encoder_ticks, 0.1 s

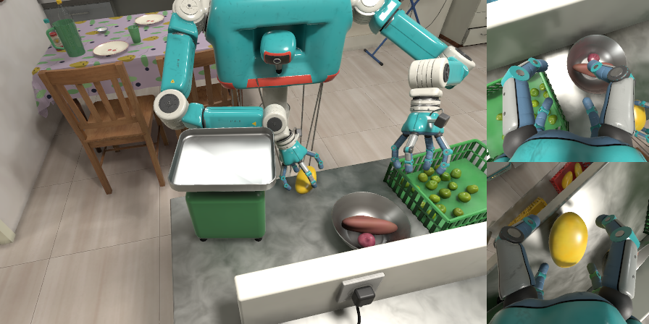R joints 55 22 -72 99 46 -64 67, 409 42 35, 24 41 -88, 90 25 36, 104, tips 0 -59 123, 59 0 123, 0 59 123, -59 0 123. L joints 41 51 -30 110 -134 81 -7, 553 271 196, 60 -12 -79, 43 -79 44, 78, tips 0 46 123, 46 0 123, 0 -46 123, -46 0 123. Torso joints 528. Camera 1051 -139 727, -72 0 -69, 5 100 -6
2677,2300,1229,3172,2572,1322,2808,104,0,-59,123,59,0,123,0,59,123,-59,0,123,2519,2624,1711,3301,525,2972,1966,78,0,46,123,46,0,123,0,-46,123,-46,0,123,528

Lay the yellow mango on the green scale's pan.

2674,2291,1225,3152,2568,1332,2801,104,0,-59,123,59,0,123,0,59,123,-59,0,123,2520,2623,1710,3299,525,2971,1965,79,0,46,123,46,0,123,0,-46,123,-47,0,122,528
